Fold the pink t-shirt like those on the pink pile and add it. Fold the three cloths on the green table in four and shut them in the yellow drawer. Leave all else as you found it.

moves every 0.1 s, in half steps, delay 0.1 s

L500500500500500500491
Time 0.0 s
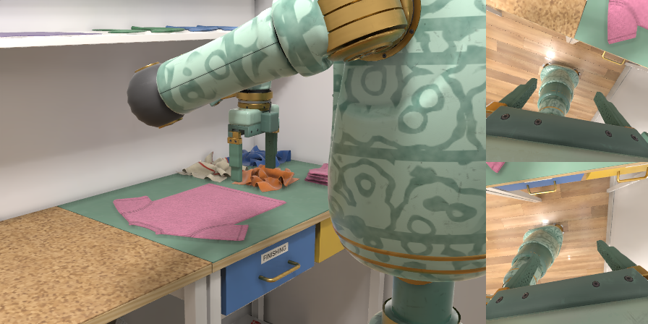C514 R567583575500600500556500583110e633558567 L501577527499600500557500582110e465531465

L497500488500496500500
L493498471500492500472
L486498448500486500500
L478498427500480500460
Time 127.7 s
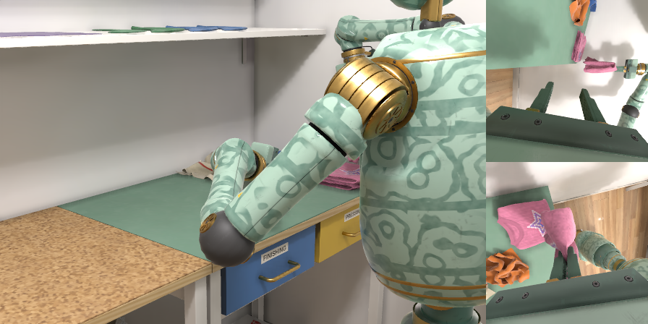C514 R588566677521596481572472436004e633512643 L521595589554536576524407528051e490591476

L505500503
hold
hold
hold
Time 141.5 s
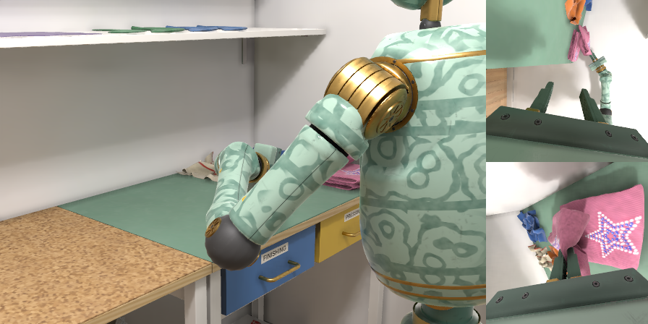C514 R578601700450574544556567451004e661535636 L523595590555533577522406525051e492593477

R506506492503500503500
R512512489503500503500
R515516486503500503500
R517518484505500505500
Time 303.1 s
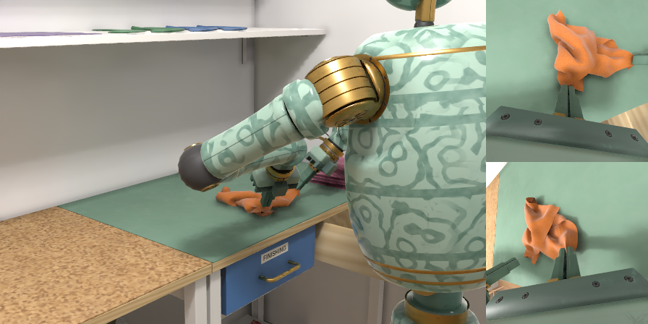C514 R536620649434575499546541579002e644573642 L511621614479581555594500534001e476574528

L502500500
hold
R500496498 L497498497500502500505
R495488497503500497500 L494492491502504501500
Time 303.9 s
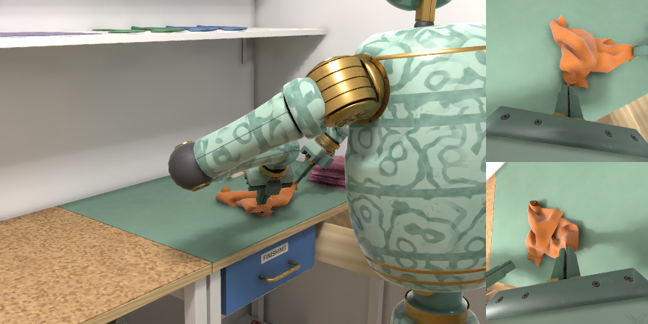C514 R533614648439579505550533580002e640571644 L508617609483578560596500527012e472572522

R482452494513504487500 L477474471513516501505
R482450492515504486500 L479476472511516502500
R484450494515504486500 L479476474511516502505
R486450493513504487500 L480478476511516502500
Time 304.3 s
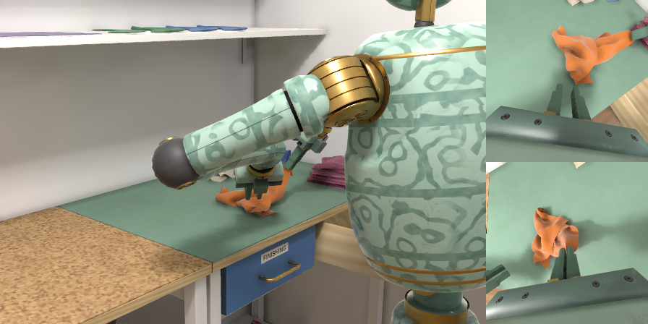C514 R529603646448584517555517582002e628564647 L502611602491572569599499514023e466565505

R486448491513504487500 L480478478511518502505
R487448491513504487500 L483480481511516502500
R490448492512504489500 L486480485511516502503
R492448492508504492500 L487482487512516499500
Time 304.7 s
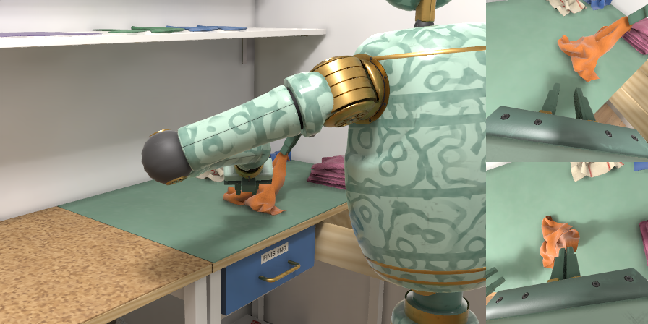C514 R526593645456586526558505581002e620559649 L499607598499567574600499503031e464561496

R492446492507504494500 L489482488514516499500
R494446491504502499500 L489484490514516497500
R494446493502502501500 L490484492512516497500
R494446493502502501500 L492484492512516497500
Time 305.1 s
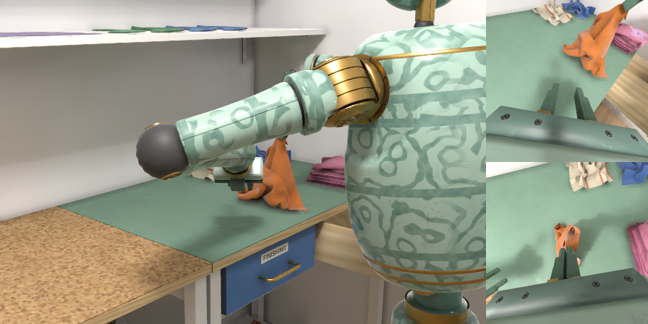C514 R524580643459586531560500580002e613549650 L496603596510558581599499488031e463555486

R494446493502502501500 L492486492513516495503
R494444491500504502500 L492486492513516495500
R494446493500504502500 L492484494514516497504
R496446493502502501500 L492486494514514497500
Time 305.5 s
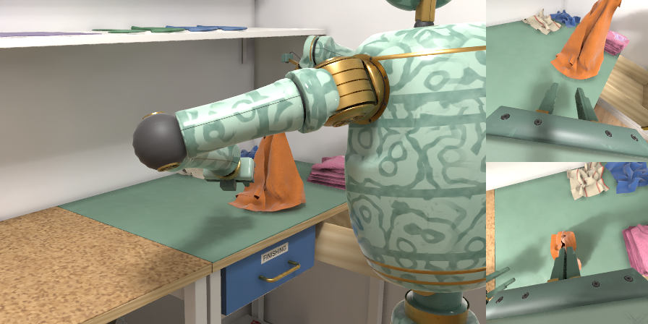C514 R523568642459585533562500578002e610541650 L494600594522550584597497476035e463550482

R496444493503502503500 L495486495513514495500
R496444493 L495486497511516495500
R497446495500502502500 L493488498512514497500
R497446497500504502500 L489490496512514499503
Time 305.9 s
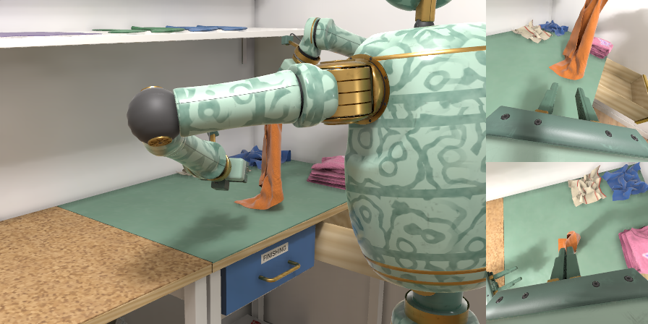C514 R522556640458584534563500577002e608532650 L492597594532541585594497466035e460538486

R497444495502504501500 L493490496512514497500e495466524
R496444493502502501500 L495490495511514495500e498488511
R497444495502502501500 L497492497511514495500e498498511
R497444497500502502500 L498492499512514497500e498500511
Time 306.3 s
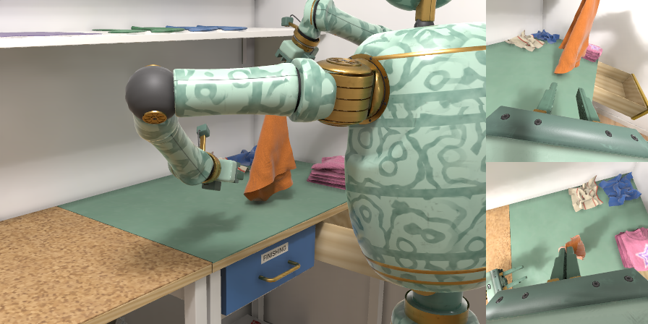C514 R521544639457583537565500576002e606523648 L490595593542532585590498456038e460533490

R499448496500502502500 L498492500510514498500e498502511
R499458496 L500494500508512498503e499506506
R500472498502502501500 L500498498506508499500
R502486500
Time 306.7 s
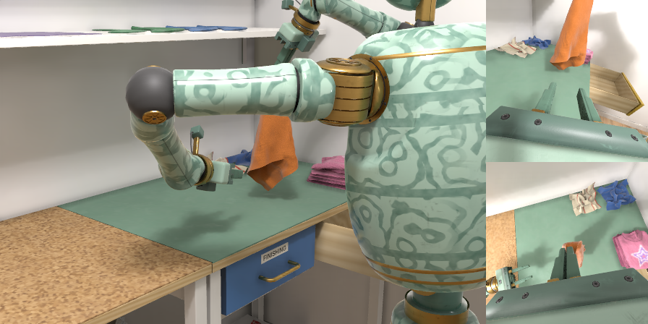C514 R521535639457582538566500575002e605517647 L490594593550526582585500448041e459534492

R502496500
hold
hold
hold
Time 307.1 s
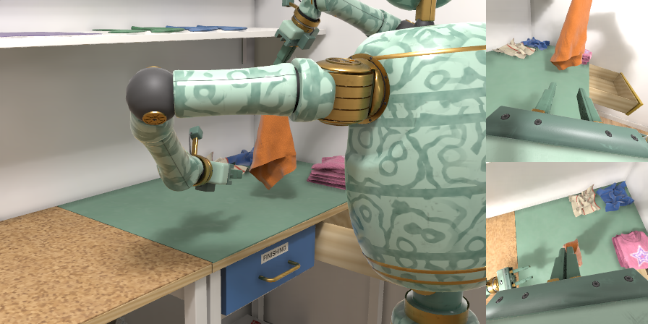C514 R521535639457582538566500575002e605516647 L490594593550526582585500448041e459534492

hold
hold
hold
hold
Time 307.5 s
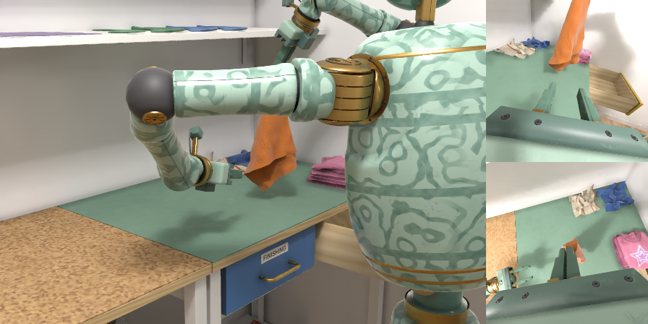C514 R521535639457582538566500575002e605516647 L490594593550526582585500448041e459534492

R502500501
hold
hold
hold
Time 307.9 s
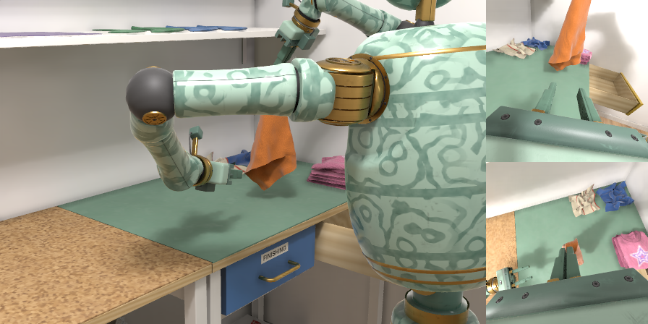C514 R521535639457582538566500575002e605517647 L490594593550526582585500448041e459534492

hold
hold
hold
hold
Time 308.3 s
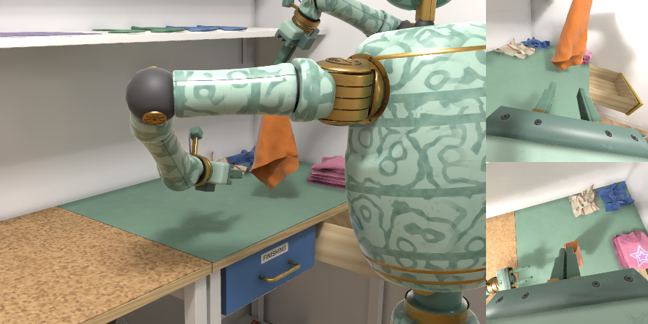C514 R521535639457582538566500575002e605517647 L490594593550526582585500448041e459534492

hold
hold
hold
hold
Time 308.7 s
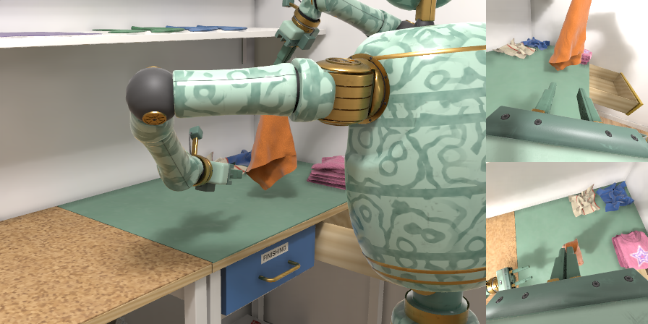C514 R521535639457582538566500575002e605517647 L490594593550526582585500448041e459534492

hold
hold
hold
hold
